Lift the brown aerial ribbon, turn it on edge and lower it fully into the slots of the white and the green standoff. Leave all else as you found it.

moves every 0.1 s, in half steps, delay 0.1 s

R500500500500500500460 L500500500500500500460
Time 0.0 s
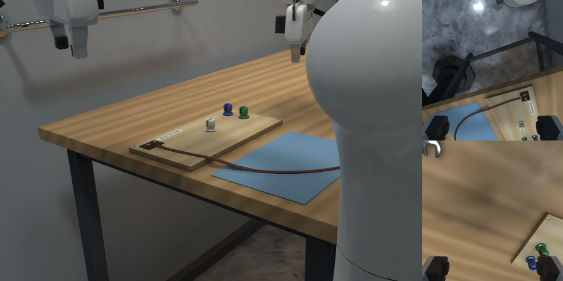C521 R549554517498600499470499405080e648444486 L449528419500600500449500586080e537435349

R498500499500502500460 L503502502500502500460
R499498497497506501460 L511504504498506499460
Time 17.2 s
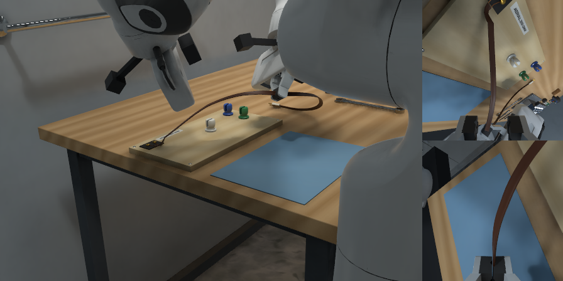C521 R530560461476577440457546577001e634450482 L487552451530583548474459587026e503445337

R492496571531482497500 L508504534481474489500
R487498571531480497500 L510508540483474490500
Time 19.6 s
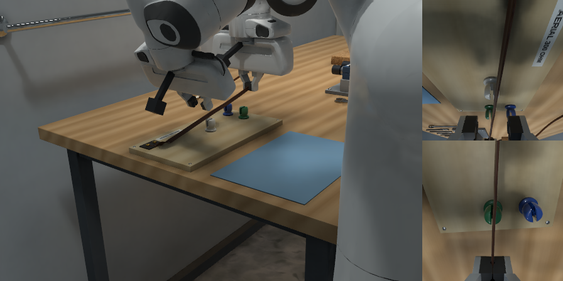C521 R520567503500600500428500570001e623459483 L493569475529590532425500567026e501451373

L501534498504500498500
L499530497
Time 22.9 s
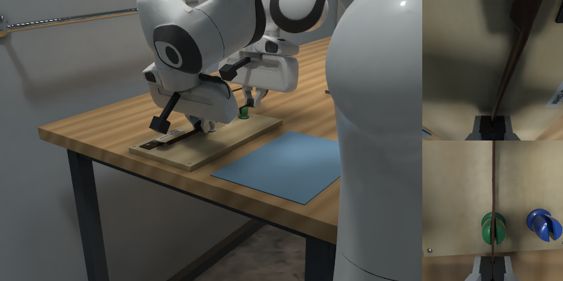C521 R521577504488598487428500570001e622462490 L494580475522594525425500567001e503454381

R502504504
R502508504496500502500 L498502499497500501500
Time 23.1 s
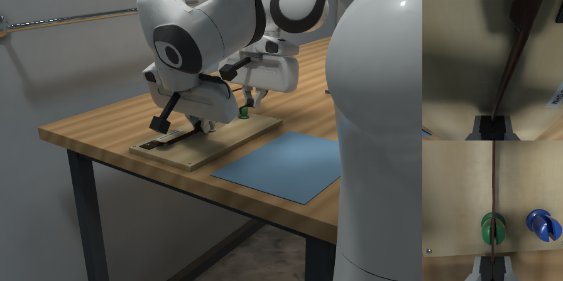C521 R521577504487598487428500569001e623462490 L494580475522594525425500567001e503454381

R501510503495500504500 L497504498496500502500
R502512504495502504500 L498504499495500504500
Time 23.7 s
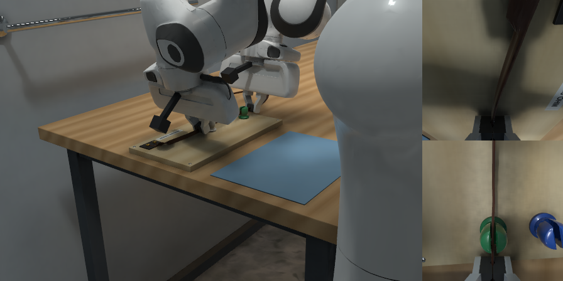C521 R521580503484597483428500570001e622463492 L493580475520595523425500567001e506454383

R502502504
hold
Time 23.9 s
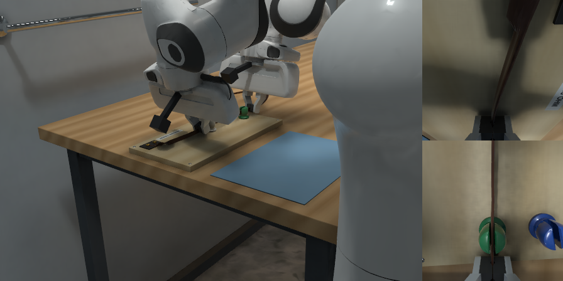C521 R521580504484597483428500570022e622463493 L493580475520595522425500567001e506454384

hold
hold
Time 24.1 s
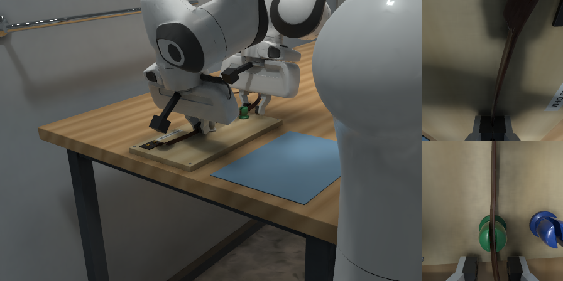C521 R521580504484597483428500570026e622463493 L493580475520596522425500567001e506454384

hold
hold
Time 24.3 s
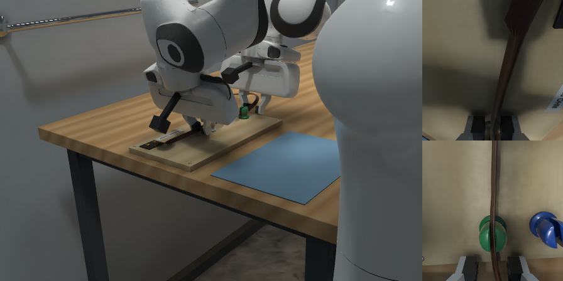C521 R521580504484597483428500570026e622463493 L493581475520596522425500566023e506454384

hold
R500494500 L500494500
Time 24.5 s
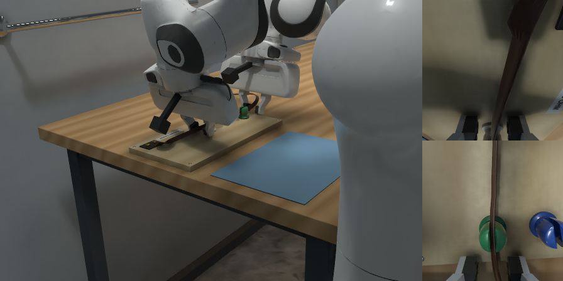C521 R521580504484597483428500570026e622463493 L493581475520596522425500567026e506454384

R501486498 L498488499
R505474498502500504500 L501478494502500501500
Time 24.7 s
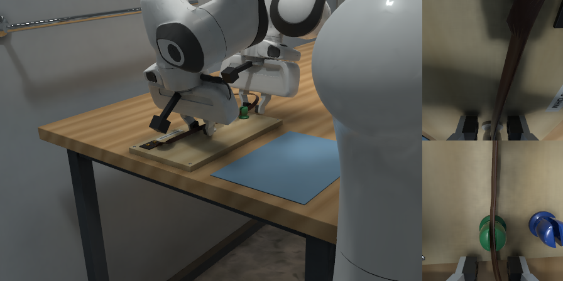C521 R521579504484597483428500570026e623463492 L493579475519596522425500567026e507453383

R512464495503500506500 L504470489505502503500
R523450492504500509500 L513458482510502503500
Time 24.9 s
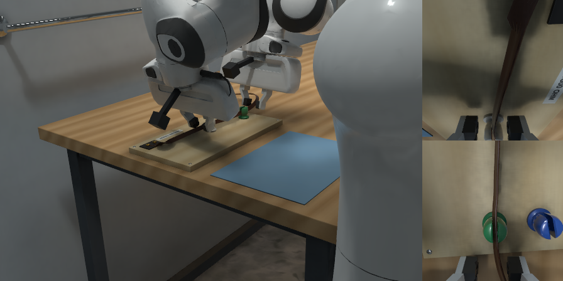C521 R522575503481597484428498570026e625460491 L494576473519595524426498567026e508451381

R532444488506500513500 L519450474515502506500
R542442482511498518500 L528444467520504509500
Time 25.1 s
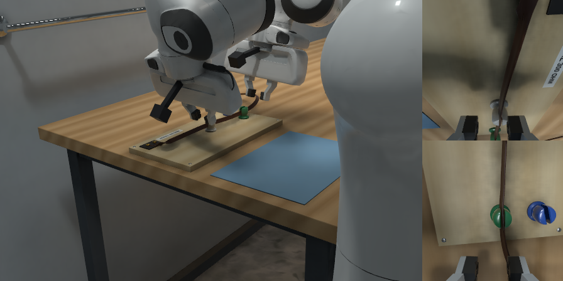C521 R526569502476596486429492570026e631454489 L496571471517594529426492567026e512447376

R550442477512498519500 L534446464523506508500
R548450481512500519500 L531454465521506507500
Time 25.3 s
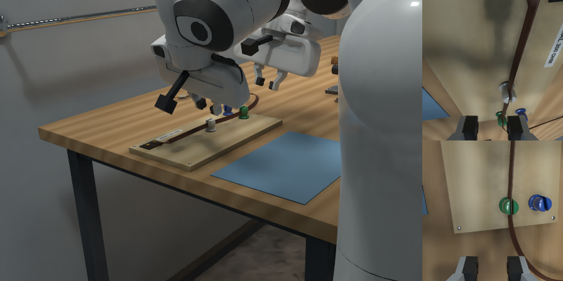C521 R531562500469595491429483568026e638448485 L499564467514592537428483568026e518442370

R540460486510500515500 L526462471518504508500
R528474491506498510500 L519474479513502505500e556482481
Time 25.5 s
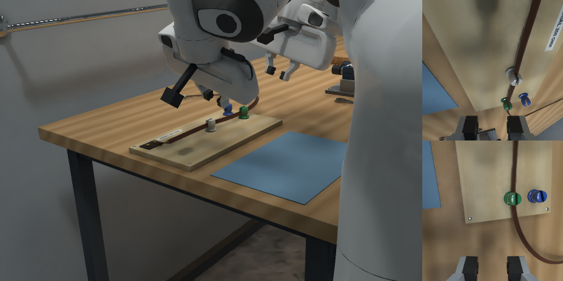C521 R536558498463593495431476568026e643444481 L502560464511589544430475567026e523440366

R517482494503498506500 L512484486505502503500
L507492495502502501500
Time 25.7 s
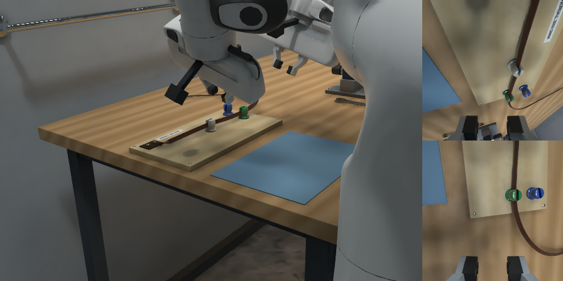C521 R538556497460592496431473567026e645443480 L503559462510588546431473567026e526439365

R501498498500500500500
hold
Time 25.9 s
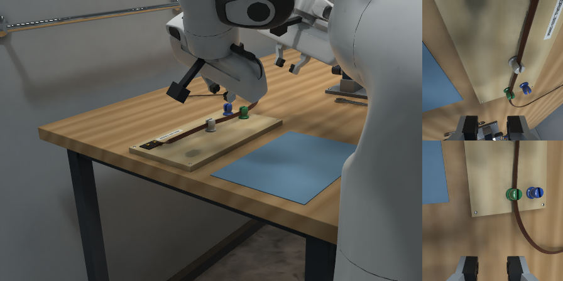C521 R538555497460591496431472567026e646442479 L504558461510588547431472567026e530438365

hold
hold
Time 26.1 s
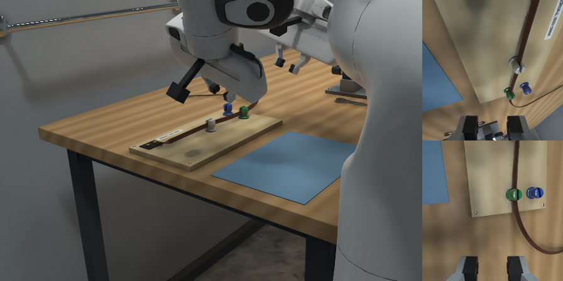C521 R538555497460591496431473567026e646442479 L504558462510588547431472567026e531438365

hold
hold
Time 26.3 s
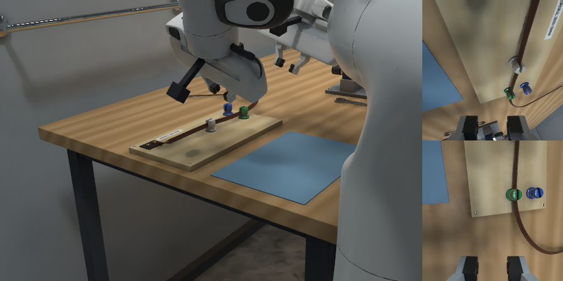C521 R538555497460591496431473567026e646442479 L504558462510588547431472567026e531438365

hold
hold
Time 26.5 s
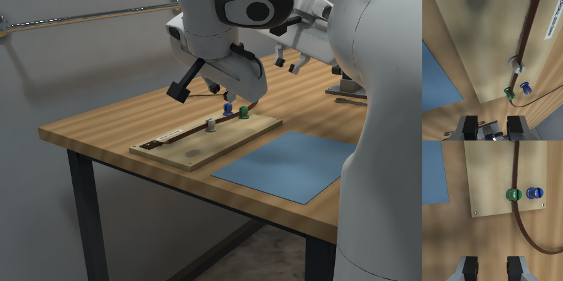C521 R538555497460591496431473567026e646442479 L504558462510588547431472567026e531438365

hold
hold
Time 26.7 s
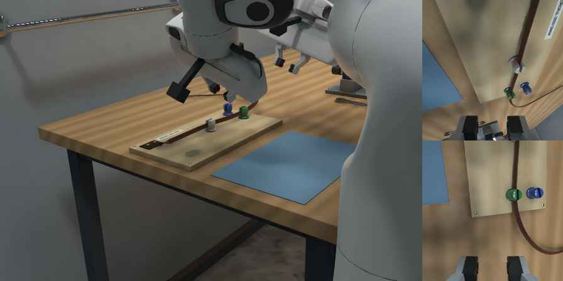C521 R538555497460591496431473567026e646442479 L504558462510588547431472567026e531438365

hold
hold
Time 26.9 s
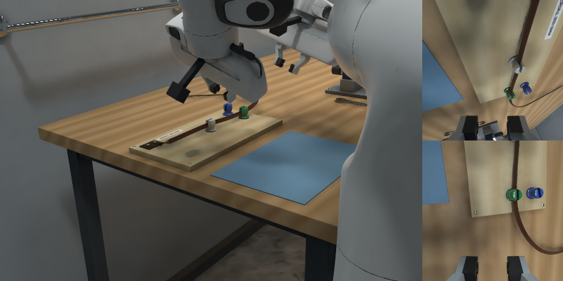C521 R538555497460591496431473567026e646442479 L504558462510588547431472567026e531438365

done
